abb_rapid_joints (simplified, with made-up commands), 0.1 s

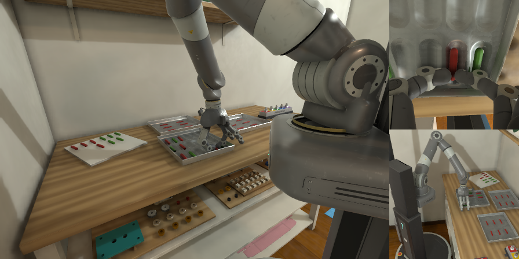R joints -26 49 -65 135 53 51 26, 364 -210 13, -5 -6 -100, -62 -78 8, 4, tips 0 -17 158, 30 115 165, 0 11 161, -30 115 165. Torso joints 762. Base. Camera 177 454 332, 37 -87 -32, -92 -38 -3
MoveAbsJ [-26.3,49.2,-65.4,134.8,53.3,50.8,26.2], v10, fine, tool0;
g_MoveTo 4.2;
Set_thumb [0.0,-16.7,158.4];
Set_index [30.3,114.7,165.0];
Set_middle [0.0,10.8,160.8];
Set_ring [-30.3,114.8,164.7];
Set_torso [762.5];
Set_base [0.0,0.0,0.0];

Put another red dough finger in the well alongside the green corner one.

MoveAbsJ [-26.5,49.1,-65.7,134.8,53.0,50.9,26.3], v20, fine, tool0;
g_MoveTo 12.5;
Set_thumb [0.0,-21.3,158.4];
Set_index [30.3,114.4,165.2];
Set_middle [0.0,15.9,160.8];
Set_ring [-30.3,114.4,165.0];
Set_base [0.3,0.0,0.0];
